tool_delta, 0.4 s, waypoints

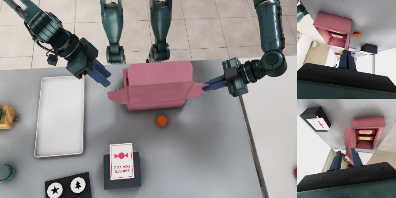R -97 611 320, 61 75 -26, -6 36 93, 30. L 229 679 332, -77 64 -6, 8 0 -100, 2. Base. Camera 1635, 5 92 39, 100 -5 0

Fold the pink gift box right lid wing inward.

R540493511468476524500 L500500500500500500501 B500500500
